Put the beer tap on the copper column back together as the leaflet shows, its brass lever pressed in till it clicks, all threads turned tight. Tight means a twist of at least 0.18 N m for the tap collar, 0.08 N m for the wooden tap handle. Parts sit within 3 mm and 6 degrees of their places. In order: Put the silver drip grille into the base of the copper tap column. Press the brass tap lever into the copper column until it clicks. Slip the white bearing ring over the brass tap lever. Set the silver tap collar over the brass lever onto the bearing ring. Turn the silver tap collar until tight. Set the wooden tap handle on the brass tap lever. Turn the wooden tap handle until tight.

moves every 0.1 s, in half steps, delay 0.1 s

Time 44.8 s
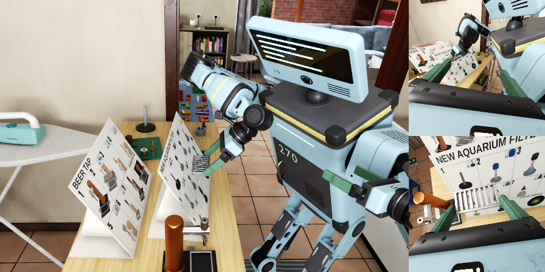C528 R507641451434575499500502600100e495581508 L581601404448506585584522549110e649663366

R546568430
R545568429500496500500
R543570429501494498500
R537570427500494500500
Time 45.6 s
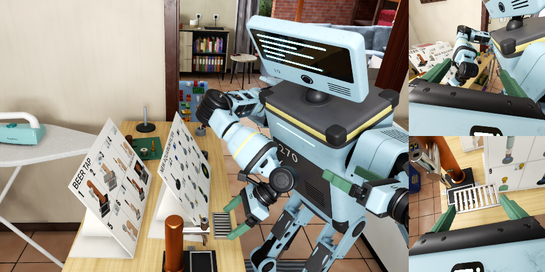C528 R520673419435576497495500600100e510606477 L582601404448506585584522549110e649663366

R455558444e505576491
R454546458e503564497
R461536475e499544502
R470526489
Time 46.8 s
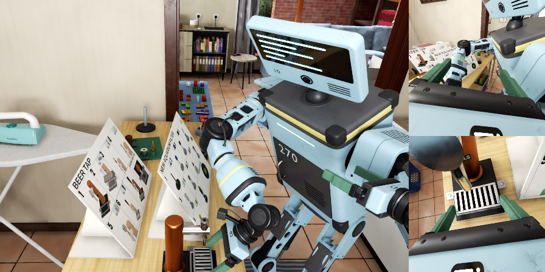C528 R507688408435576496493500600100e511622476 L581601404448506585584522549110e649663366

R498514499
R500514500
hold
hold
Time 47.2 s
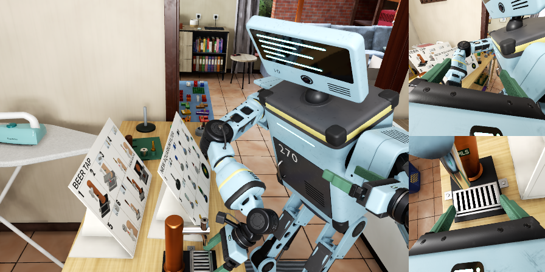C528 R507690408434575496493500600100e511623476 L581601404448506585584522549110e649663366

R500502500500500500511
hold
hold
hold
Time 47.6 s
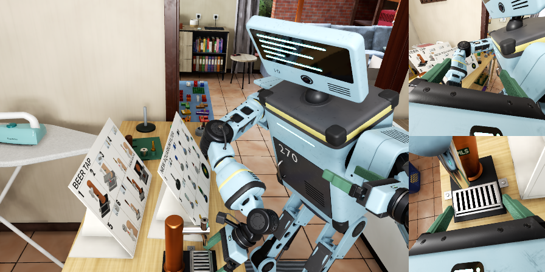C528 R507690408434575495493500600110e511624476 L581601404448506585584522549110e649663366

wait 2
R513482499
R527458501501500498460
R528428504499502496460
R519404505500502494460
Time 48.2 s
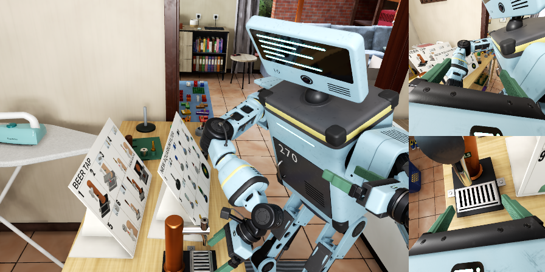C528 R511681408435576495494501600092e511619476 L582601404448506585584522549110e649663366

R513394506501504490460
R510394509499506487460
R501396517499504487462e483430522
R492400529499504487500e482408534
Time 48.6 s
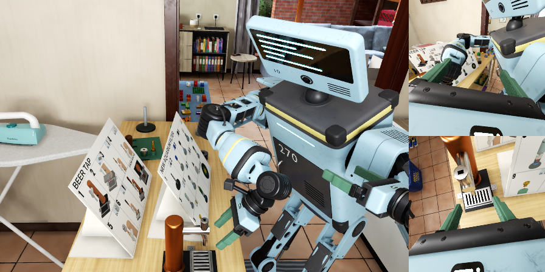C528 R513655412443582497497502600065e507605480 L581601404448506585584521549110e649663366

R481406545499506487500e478404550
R473414559500506485500e472408563
R464426569500506485500e465436575
R458434576500506485500e456462583
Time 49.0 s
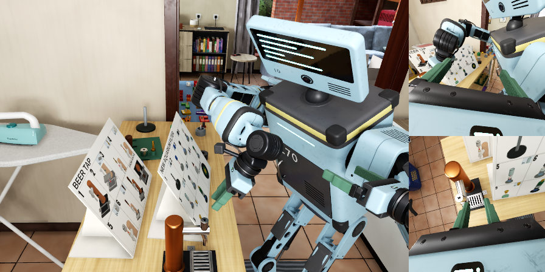C528 R507637425452587498501503600032e501587493 L582601404448506585584521549110e649664367

R453442580500504485500e462458591
R450450584502504486500e470458593
R449454586501506488500e471472596
R449460587499506487500e471488598
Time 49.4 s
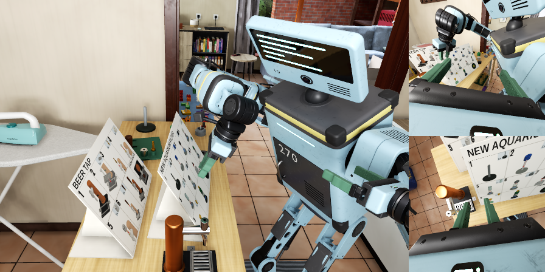C528 R497627441459591499504503600032e493579514 L582601404448506585584522550110e649663367

R448464589500506485500
R448468589500506485500
R448474591499504487500
R449478594499504487500
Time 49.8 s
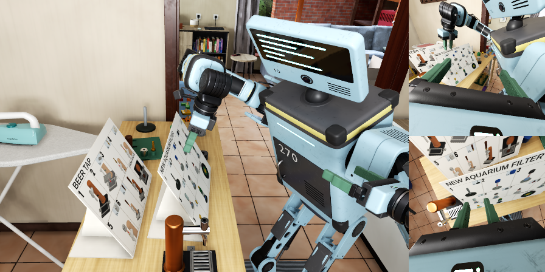C528 R486620461469595499508503600032e488580536 L581601404448506585584522550110e649663367

R449486594502506486500
R448492596502506486500e505508593
R450498596499506487500e514504593
R452502597499504487500e514516591
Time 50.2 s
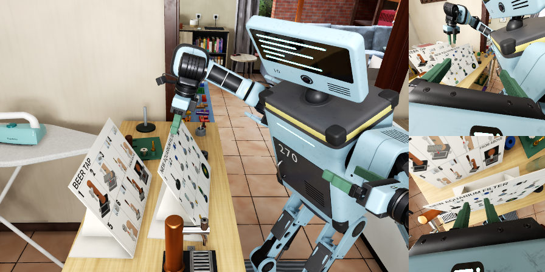C528 R473618485480598500513503599032e489583557 L581601404448506585584522550110e649663366

R452510597499504487500e511530580
R452516597499506487500e513534574
R455524595499506487500e514538568
R457528596499504487500e518534563
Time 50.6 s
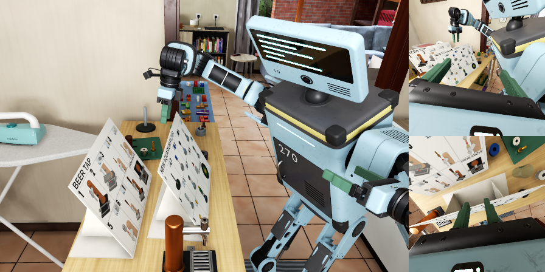C528 R464621504489599500516502599032e492590574 L581601404448506585584522550110e649663367

R459534595502504486500
R460538593499504487500
R463548589501504490500
R465552588500504494500
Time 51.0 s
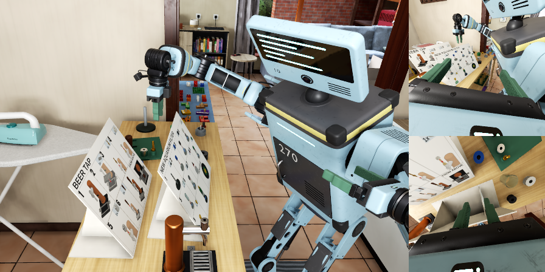C528 R455630524498600500519501598032e496598586 L581601404448506585584522550110e649663367

R468562585
R470570579
R476578572
R479582567
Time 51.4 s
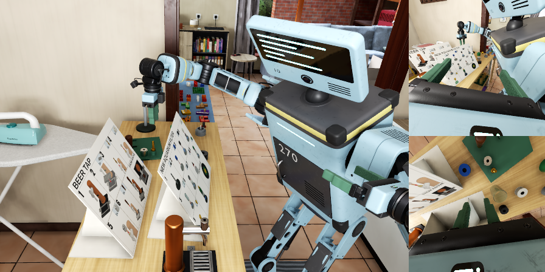C528 R449645542500600499520501598032e502606596 L581601404448506585584522550110e649663367

R482586564500500500500
R485588562
R487578554
R490568545
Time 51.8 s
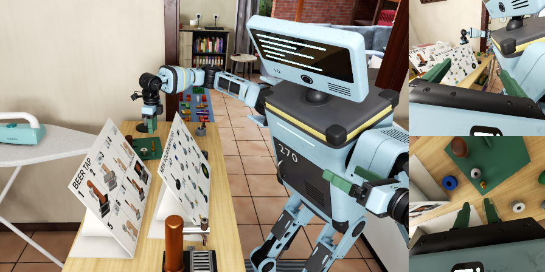C528 R445664556500600500520500598032e507612601 L581601404448506585584522549110e649663367

R492552527
R496538513
R499520504
hold
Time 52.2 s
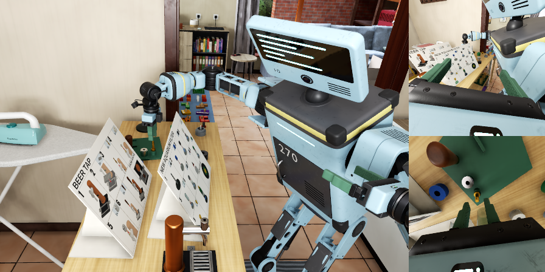C528 R444673560500600500520500598032e508614603 L581601404448506585584522549110e649663367

hold
hold
R500514500
R500532500502500501500
R500544500
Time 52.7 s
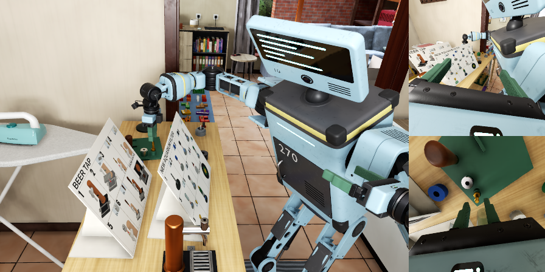C528 R444676560500600500520500598032e508614602 L582601404448506585584522549110e649663367

R501546498
R500538500
R500528500
R500516500
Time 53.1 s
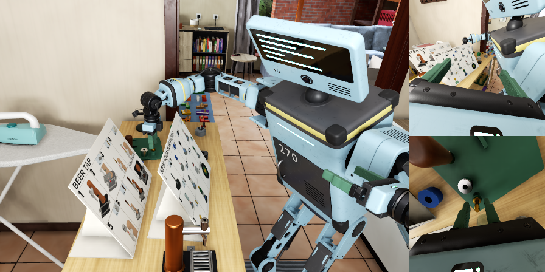C528 R444684560499600501520499598032e507616602 L581601404448506585584522549110e649663367

hold
hold
R500498500500500500468
hold
R500500500
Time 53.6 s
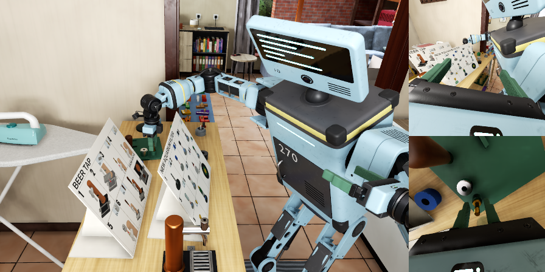C528 R444685560499600501520499598024e507616602 L581601404448506585584522549110e649663367

hold
hold
hold
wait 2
R500480500
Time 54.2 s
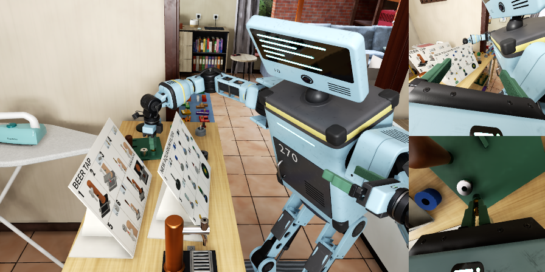C528 R444685560499600501520499598009e507616602 L581601404448506585584522549110e649663367

R501458498
R503444488
R504438478
R506428464
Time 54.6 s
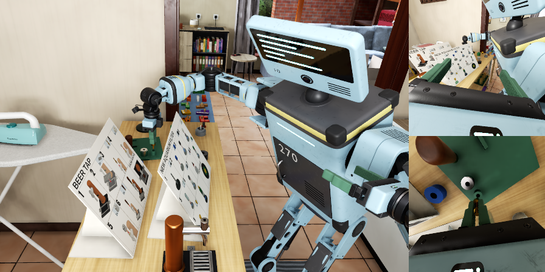C528 R445672556499600500520500598009e507614602 L582601404448506585584522549110e649663367

R508420450e481476484
R507414444
R508410440
R511414439
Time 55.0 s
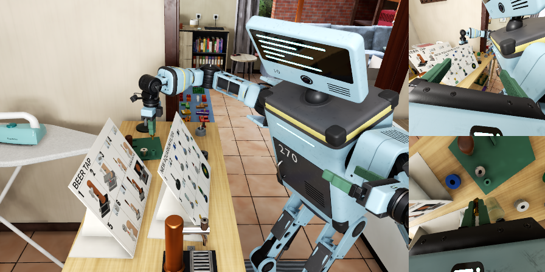C528 R447652544499600500520500598009e503609597 L581601404448506585584522549110e649663366

R512416435
R514420429
R517424424e470462450
R521432419500502500500e473456447
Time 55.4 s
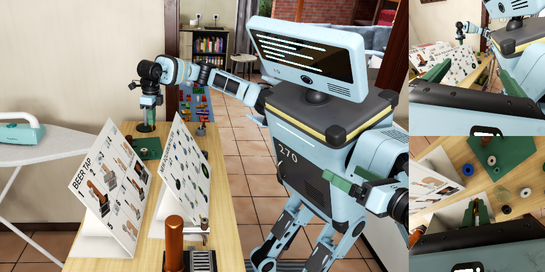C528 R450635528499600500520500598009e496602588 L581601404448506585584522549110e649663367

R522436415
R524444413500502500500
R527446410500504500500
R528456406500504500500
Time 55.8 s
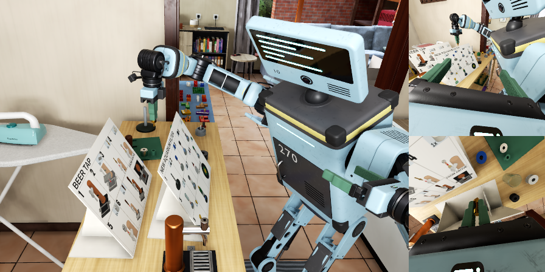C528 R455624511499600501522500598009e491593574 L581601404448506585584522549110e649663366

R531458405500504500500e487452428
R531462405500504500500e495446428
R531466403498506499500e496456424
R534474401e495468420
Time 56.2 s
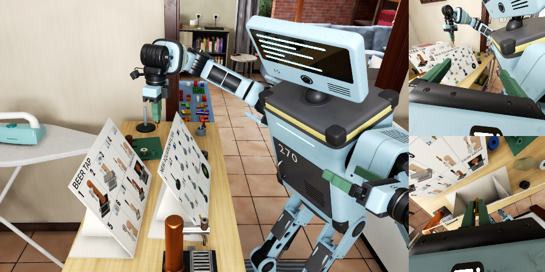C528 R462616489500600500526500597009e489583558 L581601404448506585584522549110e649663366

R536476402500504500500
R538480401500504500500
R540488401500504500500
R542494400499504502500
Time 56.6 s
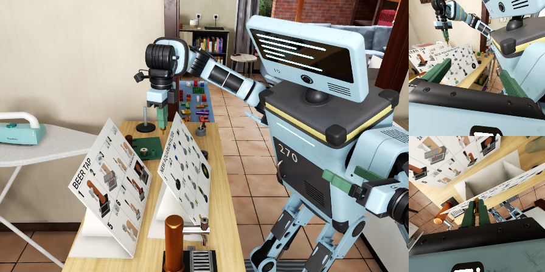C528 R472611464500600501529499596009e489578538 L581601404448506585584522549110e649663367

R544500402499504502500
R548510403498504499500
R549518406498504499500
R550528408500504500500
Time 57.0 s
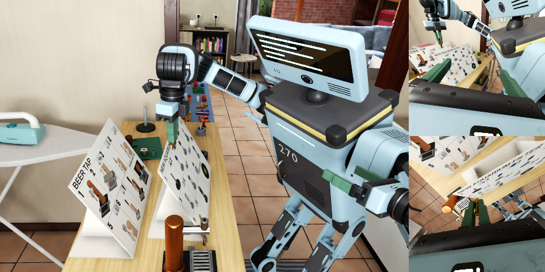C528 R482614443500600501532499595009e493577519 L581601404448506585584522549110e649663367

R551534413499504502500
R551540414498504501500
R551544414498506499500
R550546416
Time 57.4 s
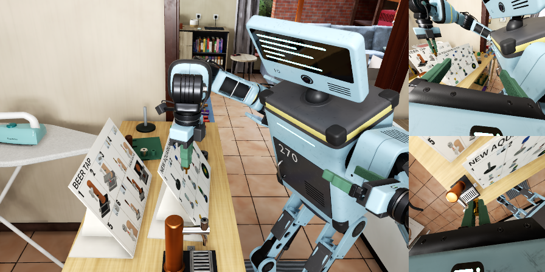C528 R492622426500600500535500594009e498581502 L581601404448506585584522549110e649663367

R548548418500504500500
R543550427499504502500
R535550441
R521542462498502499500
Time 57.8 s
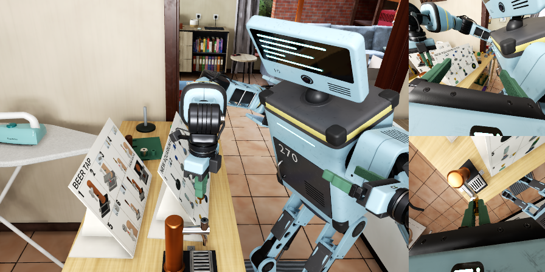C528 R502633410500600501537500593009e507587486 L582601404448506585584522549110e649663367

R509534482
R504518495
R502506499
hold
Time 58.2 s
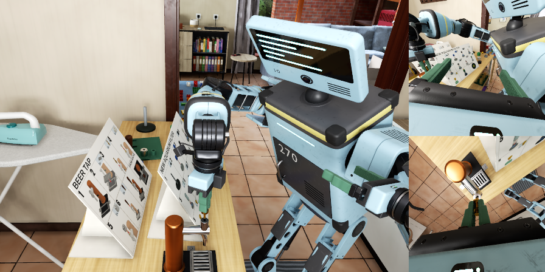C528 R503638408500600500538500593009e507590484 L581601404448506585584522549110e649663367

hold
R499506502
R501514502499498502500
R499516502e496498507
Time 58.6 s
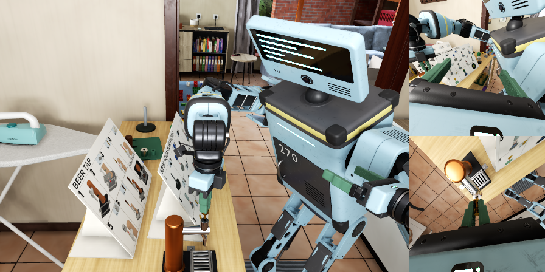C528 R503639408500600500537500593009e507590485 L581601404448506585584522549110e649663367

R500514500
hold
hold
hold
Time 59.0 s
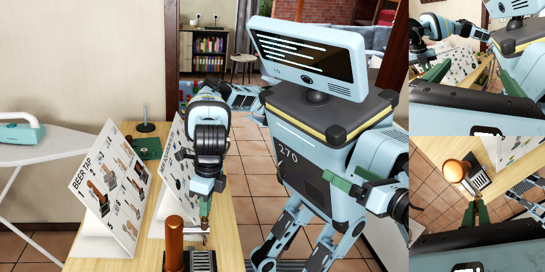C528 R503641408499600500537501593009e507590485 L581601404448506585584522549110e649663367

R500510500
R500520500
R500520500
R500514500
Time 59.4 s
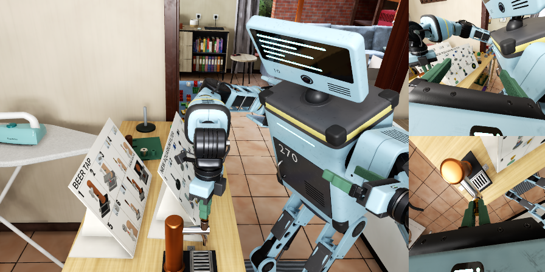C528 R503644408499600500537501593009e506591485 L581601404448506585584522549110e649663367

R500512500
R500516500
R500522500
R500524500
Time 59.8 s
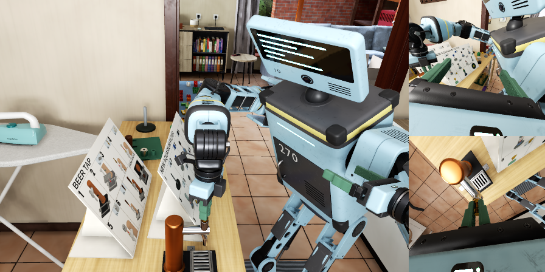C528 R503644408499600499537501593009e506592485 L582601405448506585584522549110e649663367

R500518500
R500510500
R500502500
R500498500
R500496500
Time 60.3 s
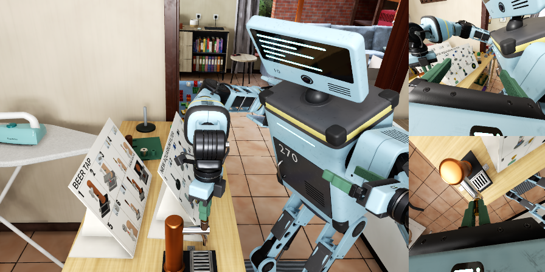C528 R503644408499600499537501593009e506592485 L581601404448506585584521549110e649663366

hold
hold
R500500500
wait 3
R500500500500500500523
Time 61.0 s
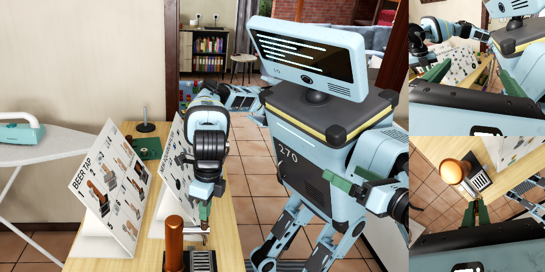C528 R503644408499600499537501593010e506592485 L581601404448506585584522549110e649663367

hold
hold
hold
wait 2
R500476500
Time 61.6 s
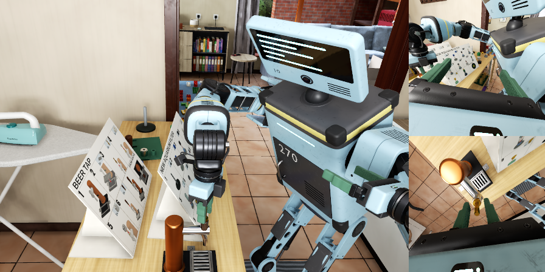C528 R503644408499600499537501593032e506592485 L581601404448506585584522549110e649663367

R497448503
R482430520
R464428540500500500497
R448438560
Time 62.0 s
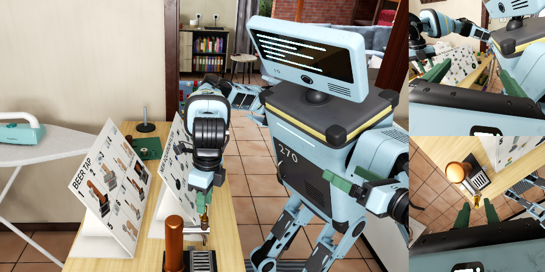C528 R499631412499600499537501593029e505585489 L582601404448506585584522549110e649663367

R440452575
R438462582502504501500
R439468585503506503500
R440474589505508504500
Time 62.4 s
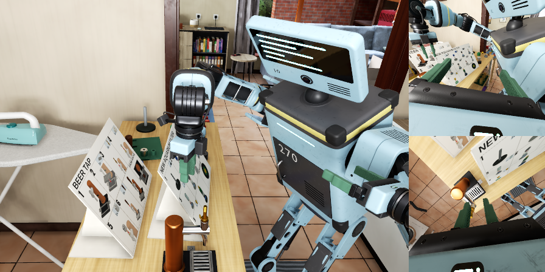C528 R488622427499600499539501592029e497580505 L581601404448506585584522549110e649663367

R441478592507512506500
R442484596507514506500
R444492597507512506500
R446500597506512508500
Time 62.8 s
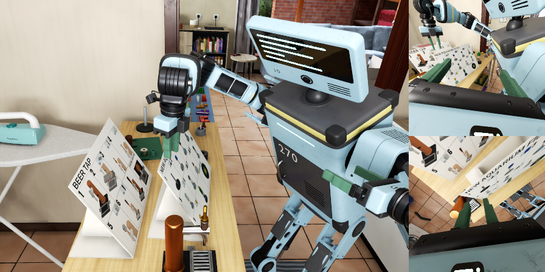C528 R475618448495600504547499588029e491578522 L582601404448506585584522550110e649663367

R448506598506514508500
R448512598507514506500e491502578
R448516598505512505500e495504579
R448518598504512507500
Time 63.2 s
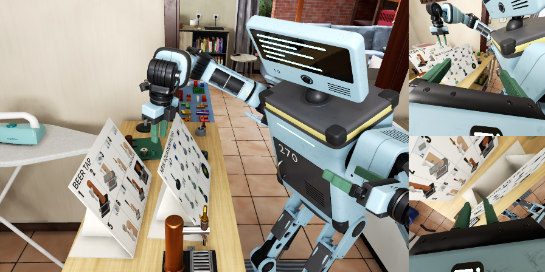C528 R461620472489599509556499583029e489579540 L581601404448506585584522550110e649663367

R450522596507512506500
R450522596507512506500
R452524597507514506500
R452526597506514508500
